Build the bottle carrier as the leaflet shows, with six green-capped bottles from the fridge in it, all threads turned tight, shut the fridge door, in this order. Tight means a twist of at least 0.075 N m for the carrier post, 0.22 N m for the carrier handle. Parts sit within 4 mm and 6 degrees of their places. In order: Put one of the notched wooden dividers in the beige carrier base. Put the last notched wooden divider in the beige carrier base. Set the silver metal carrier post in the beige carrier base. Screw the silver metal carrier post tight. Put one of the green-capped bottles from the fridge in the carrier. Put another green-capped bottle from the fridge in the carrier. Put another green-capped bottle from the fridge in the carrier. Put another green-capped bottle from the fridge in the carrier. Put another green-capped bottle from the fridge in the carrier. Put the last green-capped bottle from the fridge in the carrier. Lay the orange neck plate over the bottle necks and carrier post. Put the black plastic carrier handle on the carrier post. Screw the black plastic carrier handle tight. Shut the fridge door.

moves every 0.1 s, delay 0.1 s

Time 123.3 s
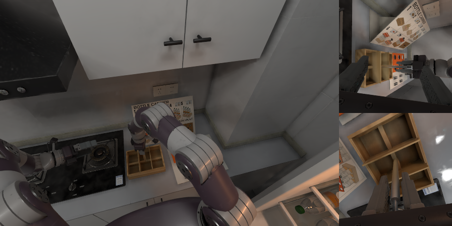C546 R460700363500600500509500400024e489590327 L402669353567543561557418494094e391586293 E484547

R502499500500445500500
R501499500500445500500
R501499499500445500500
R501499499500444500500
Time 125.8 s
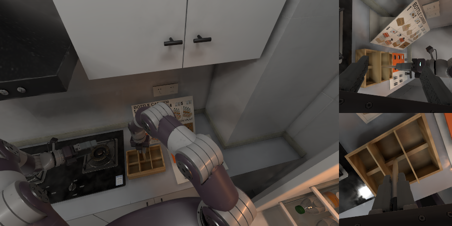C546 R460700363500600500599500483012e489589327 L402669353567543561557418494094e391586293 E484547

R501499499500555500500
R501499499501555500500
R501499499501555500500
R501499500500554500500
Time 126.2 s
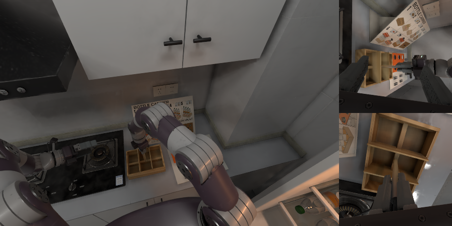C546 R459700363500600500554500416012e489589327 L402669353566543561558418494094e391586293 E484547

R501499499501554501500
R501499499501555500500
R501500500500555501500
R501500500501555501500
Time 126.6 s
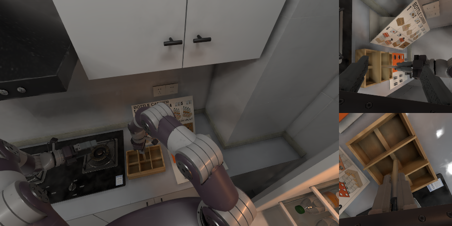C546 R459700363500600500475500403012e489590327 L402669353566543561558418494094e391586293 E484547

R501499500501555500500
R501500500501555501500
R501500500501555501500
R501500500501555500500
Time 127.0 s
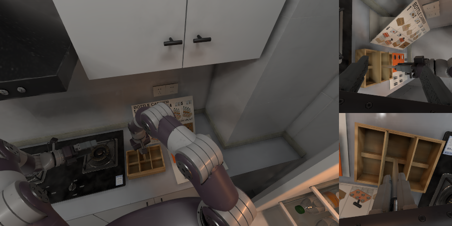C546 R460700363500600500412500452012e489590328 L402669353567543561558418494094e391586293 E484547

R501500500501555500500
R501500500501555500500
R501500500501555500500
R502500499501555500500
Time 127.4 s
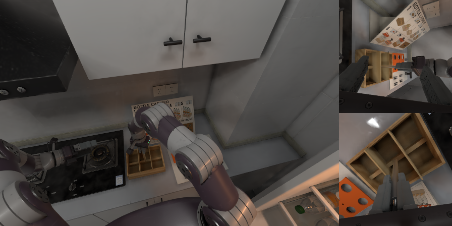C546 R459700363500600500405500532013e489590328 L402669353566543561558418494094e391586293 E484547

R501500499500555500500
R501500499500555501500
R501500499501554501500
R501499500501549500500
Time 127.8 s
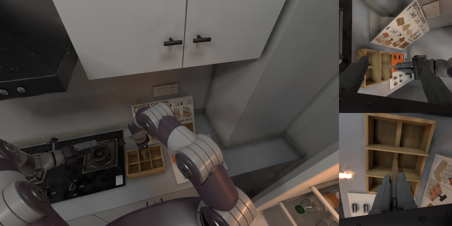C546 R460700363500600500459500591013e489590328 L402669353567543561558418494094e391586293 E484547

R501499500500541501500
R501499500501532501500
R501499500501525500500
R501499500501518500500
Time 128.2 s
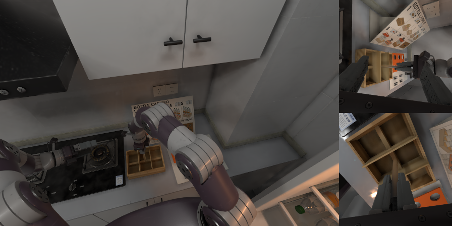C546 R460700363500600500514500599013e489590328 L402669353566543561558418494094e391586293 E484547

R501499500501512501500
hold
R501499500501502500500
hold
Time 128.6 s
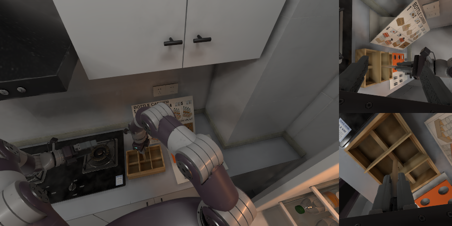C546 R460700363500600500528500596012e489590328 L402669353567543561558418494094e391586293 E484547

hold
R501499500500500500490
hold
R501499500501502500500
R501499500501512500500
R501499500501522500500
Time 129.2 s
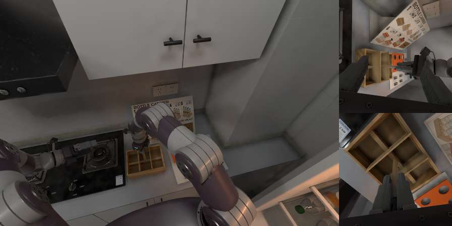C546 R460700363500600500531500595012e489590328 L402669353566543561558418494094e391586293 E484547

R501499500501522501500
R501499500501518501500
R501499500501513500500
R502499499500509500500
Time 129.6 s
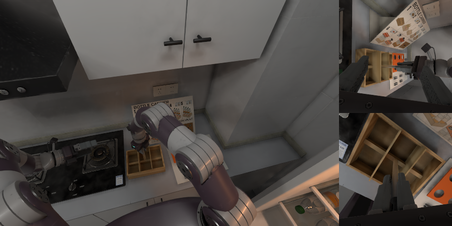C546 R460700363500600500557500582012e489590328 L402669353567543561558418494094e391586293 E484547

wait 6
R502500498
hold
hold
R502500498500501500538
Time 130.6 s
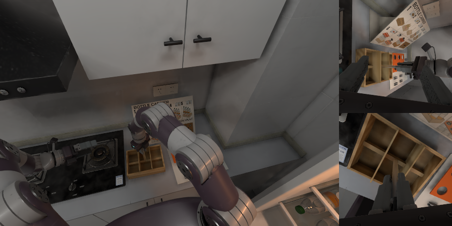C546 R460700363500600500561500579012e489590327 L402669353567543561558418494094e391586293 E484547

hold
hold
hold
R501497500501498500500
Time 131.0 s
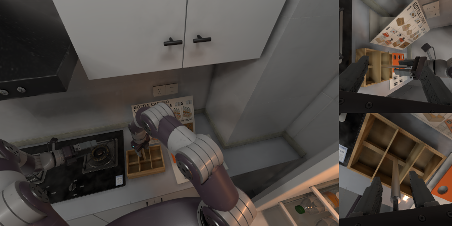C546 R460700363500600500562500579050e489590327 L402669353566543561558418494094e391586293 E484547

R501495500501493500500
R501493499500488500500
R501490499500483500500
R501487500500478500500
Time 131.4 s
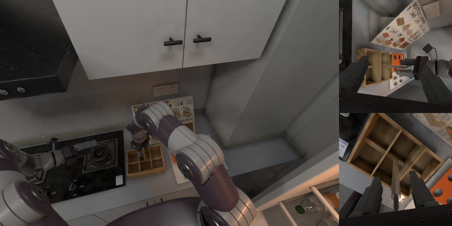C546 R460698363500600500551500586050e489588327 L402669353567543561558418494094e391586293 E484547

R501485499500474500500
R501483499500469500500
R501481499500465500500
R502478499500460499500
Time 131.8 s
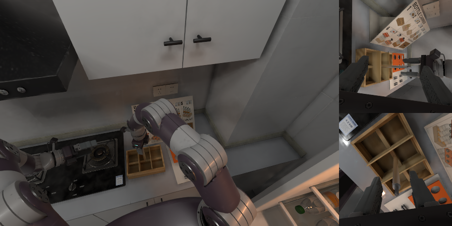C546 R460692363500600501511500599050e491584326 L402669353567543561557418494094e391586293 E484547

R502476499500456499500
R501475500499454500500
R501475500499453500500
R508479501500452499500
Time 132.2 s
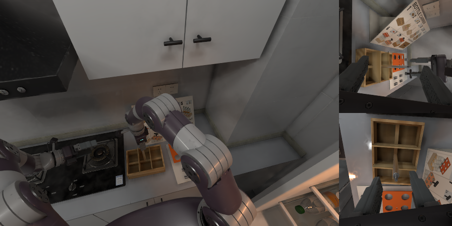C546 R460682363500600500447500585050e493577323 L402669353567543561557418494094e391586293 E484547

R520485506500452499500
R530490510499453499500
R535494513499454499500
R535496513500456500500
